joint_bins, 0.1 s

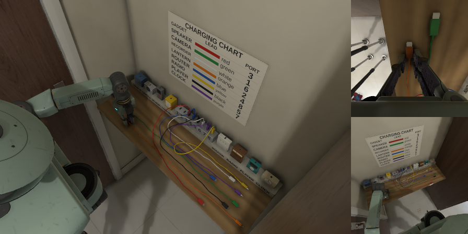R joints -97 105 84 116 74 88 -110, 567 259 19, 0 -1 -100, 100 1 0, 18. Torso joints 611. Base. Camera 232 -410 960, 43 44 -79, 73 -69 1

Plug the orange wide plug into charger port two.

128 128 128 128 128 128 128 28 128 128 128 128
